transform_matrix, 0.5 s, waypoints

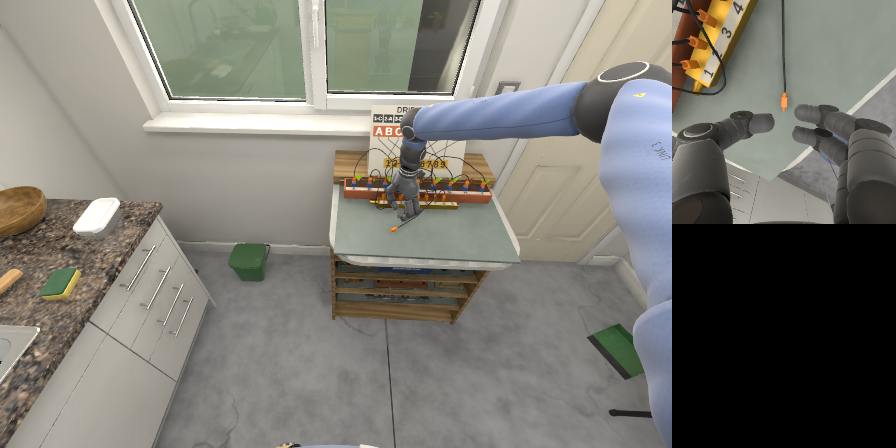R 913 -221 953, 0 1 -100, -85 -53 -1, 22, tips 0 -23 159, 15 21 160, -15 21 160. Base. Camera 139 -4 1710, 68 2 -73, 2 -100 0
matrix: 0.527 -0.850 0.005 0.913 -0.850 -0.527 0.010 -0.221 -0.006 -0.009 -1.000 0.953; gripper: 0.022; thumb: 0.000 -0.023 0.159; index: 0.015 0.021 0.160; middle: -0.015 0.021 0.160
base: 0.000 0.000 0.000

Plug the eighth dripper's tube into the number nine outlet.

matrix: 0.540 -0.842 0.010 0.918 -0.842 -0.540 0.011 -0.227 -0.004 -0.014 -1.000 0.855; index: 0.015 0.022 0.161; middle: -0.015 0.022 0.160
